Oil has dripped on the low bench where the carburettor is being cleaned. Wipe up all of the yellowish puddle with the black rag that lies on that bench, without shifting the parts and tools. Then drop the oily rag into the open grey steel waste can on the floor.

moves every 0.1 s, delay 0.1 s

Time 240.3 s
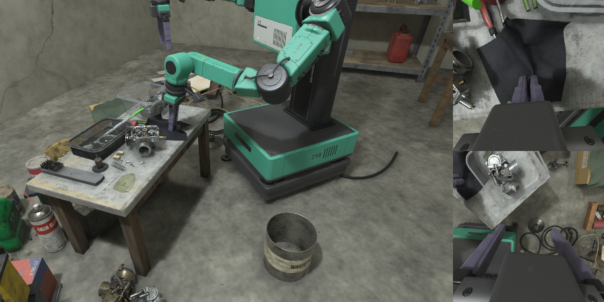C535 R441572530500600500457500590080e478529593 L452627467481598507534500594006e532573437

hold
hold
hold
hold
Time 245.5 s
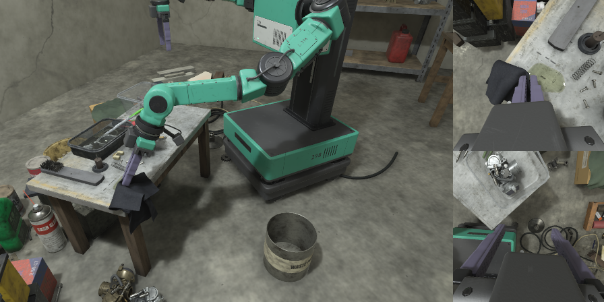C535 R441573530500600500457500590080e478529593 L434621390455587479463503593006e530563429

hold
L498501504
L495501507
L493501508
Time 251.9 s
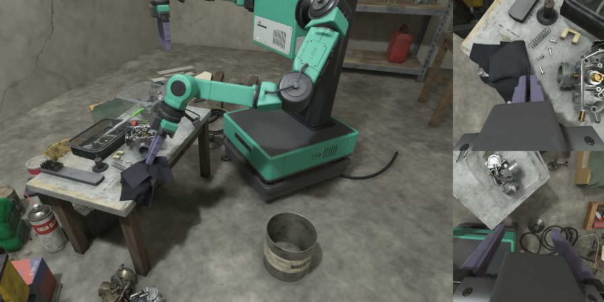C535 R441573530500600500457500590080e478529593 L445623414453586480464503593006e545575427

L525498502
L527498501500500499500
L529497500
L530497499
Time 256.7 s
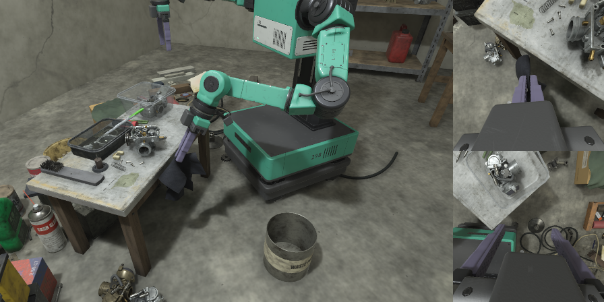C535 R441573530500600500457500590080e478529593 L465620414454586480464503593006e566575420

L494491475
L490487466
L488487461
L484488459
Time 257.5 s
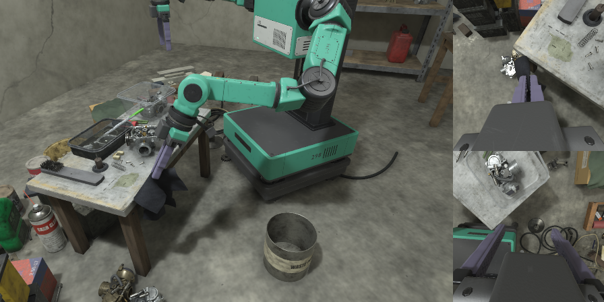C535 R441573530500600500457500590080e478529593 L453614386454587480464502593006e554568417

L466507486
L470509501
L475511513
L479512519
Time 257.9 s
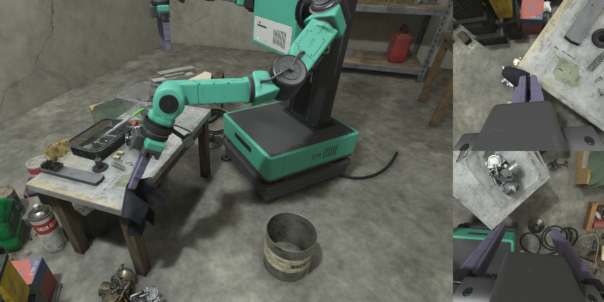C535 R441573530500600500457500590080e478529593 L440617382454587480464502593006e537563423

L483511519
L487508517
L490507515
L491506513
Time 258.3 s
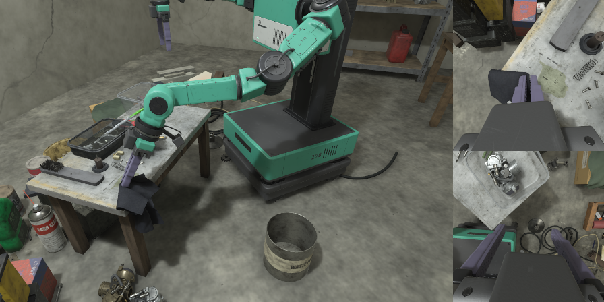C535 R441573530500600500457500590080e478529593 L433622389454587480464503593006e529562429

L492506512
L494504512
L495502510
L497501508499501499500
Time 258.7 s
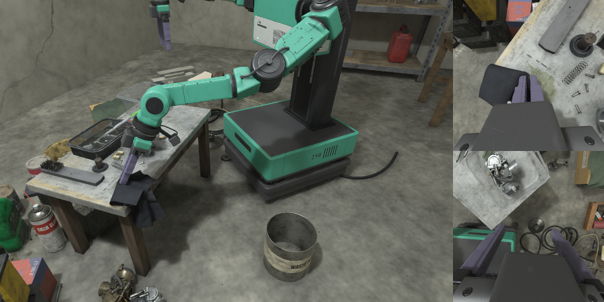C535 R441573530500600500457500590080e478529593 L430624394454587480464503593006e526562433

L498501505499502499500
L498501505499503499500
L498500505499503500500
L499499505498502500500
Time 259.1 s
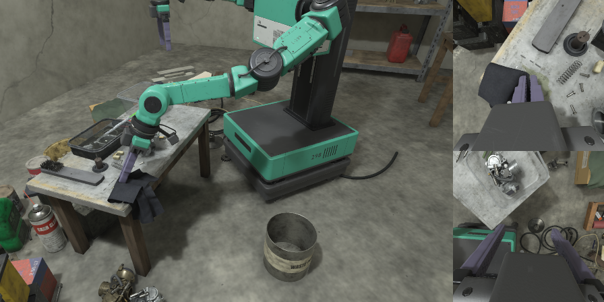C535 R441573530500600500457500590080e478529593 L429625396454587480467504594006e525562435

L500500504498502499500
L499500504499502499500
L498499504499502500500
L498499505499503500500
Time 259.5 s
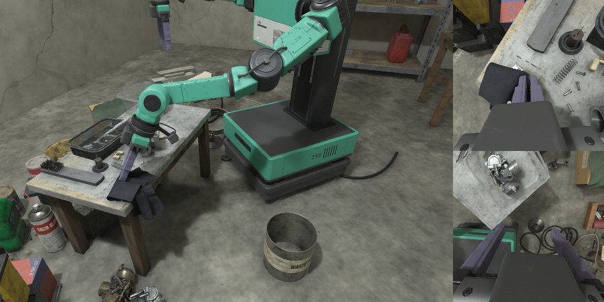C535 R441573530500600500457500590080e478529593 L429625398455587480470506595006e525563435

L499500505499503499500
L499500505499502499500
L498499504499502500500
L498499505498503500500
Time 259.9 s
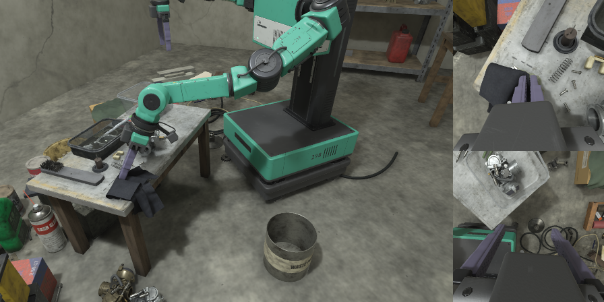C535 R441573530500600500457500590080e478529593 L428625400455587480473508596006e525563435

L499499505498503499500
L500500504498503499500
L500500504499503499500
L501500504499503499500
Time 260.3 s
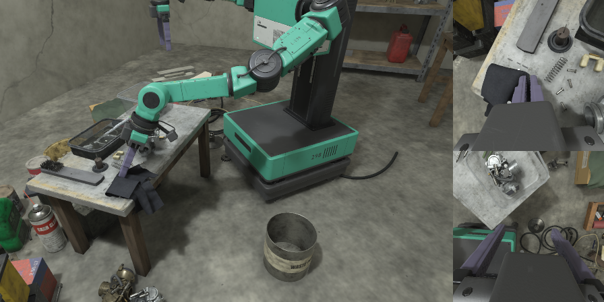C535 R441573530500600500457500590080e478529593 L428625402455587480478511597006e525563435

L501499504498503500500
L502499504498503499500
L502500504499503499500
L502499504499503499500
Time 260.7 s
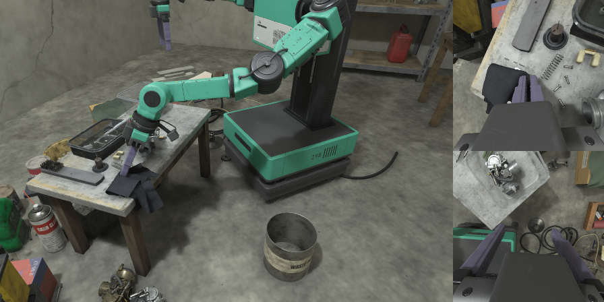C535 R441573530500600500457500590080e478529593 L428625403455587480482513597006e526564435

L503499503499503499500
L503499503499502499500
L503500503499502499500
L503500503498503499500
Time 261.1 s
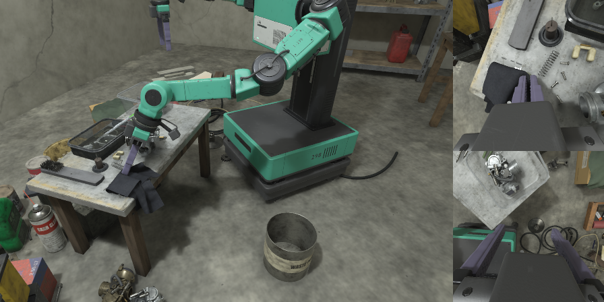C535 R441573530500600500457500590080e478529593 L429624404455587480486515598006e528565434

L502499503498503499500
L502499503499503499500
L503499503499503499500
L503500503499503499500
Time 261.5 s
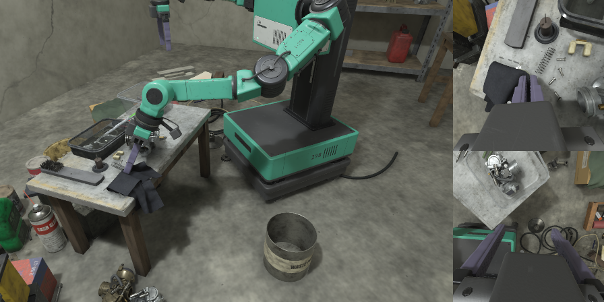C535 R441573530500600500457500590080e478529593 L430624406456587481490517598006e529566433

L502499503498503499500
L502499503
L503499503
L503500503
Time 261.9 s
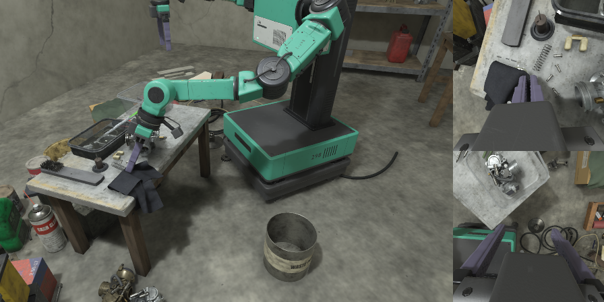C535 R441573530500600500457500590080e478529593 L431624407456588480494519598006e530567432

L502500503
L502499503
L502499503
L502499503e503499495
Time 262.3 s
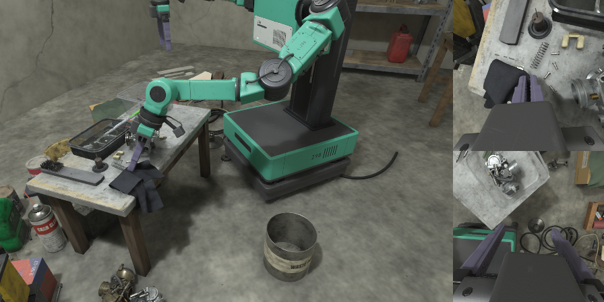C535 R441573530500600500457500590080e478529593 L433624408456588480494519598006e532568431

L502500503
L502500503
L502499503
L502499503
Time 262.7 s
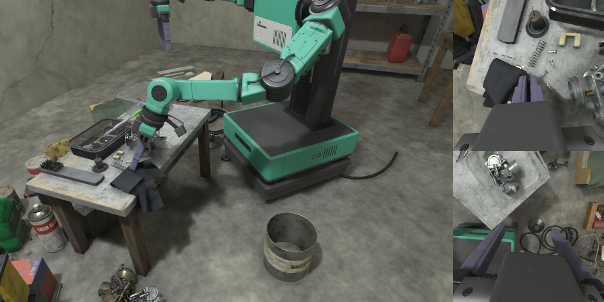C535 R441573530500600500457500590080e478529593 L433624409456588480494519598006e533568430

L502500504
L502500504
L502499503
L502499503
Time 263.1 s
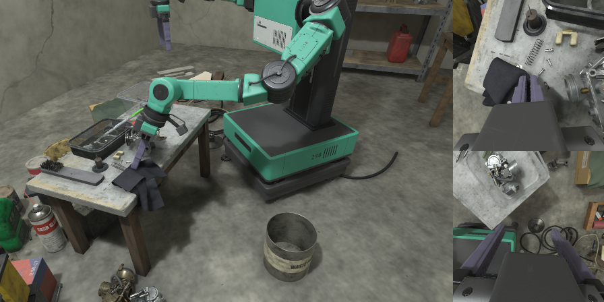C535 R441573530500600500457500590080e478529593 L434624410456588480494519598006e534569430

L502500503
hold
L500499501
hold
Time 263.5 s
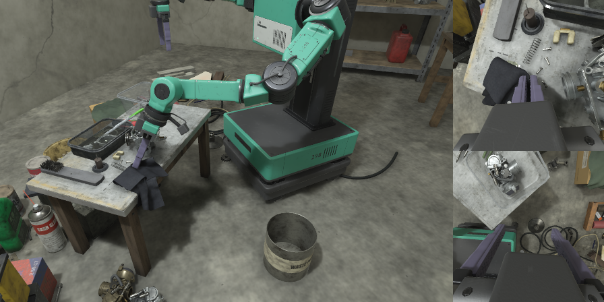C535 R441573530500600500457500590080e478529593 L435624411456588480494519598006e535569429

hold
hold
hold
L500500500500504500500
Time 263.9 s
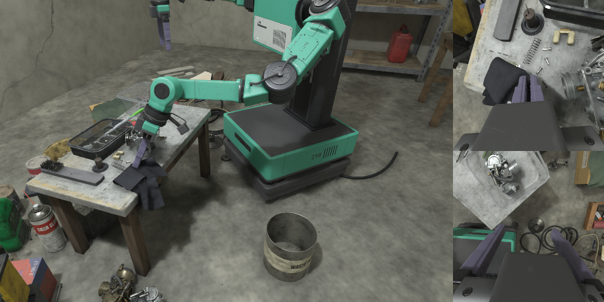C535 R441573530500600500457500590080e478529593 L435624411456588480494519598006e535569429

L499499500500508499500
L499499499500510499500
L498499500501512499500
L498499500501513499500
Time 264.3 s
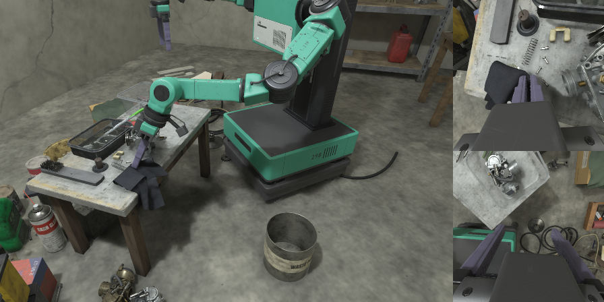C535 R441573530500600500457500590080e478529593 L434624411455588486505519598006e535568428

L499499500501513498500
L499500499500512498500
L499500500500512499500
L500500501501513499500
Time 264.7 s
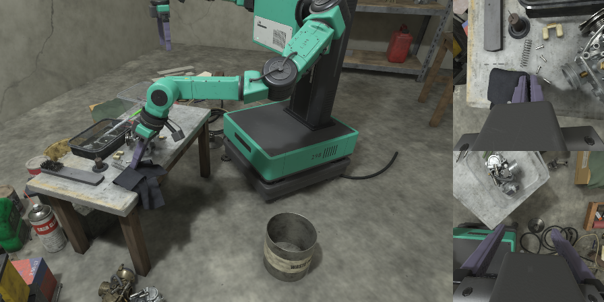C535 R441573530500600500457500590080e478529593 L434624411455589495524517596006e533566427

L500500500501513498500
L500500501500512498500
L501501501500512498500
L501501501500510499500
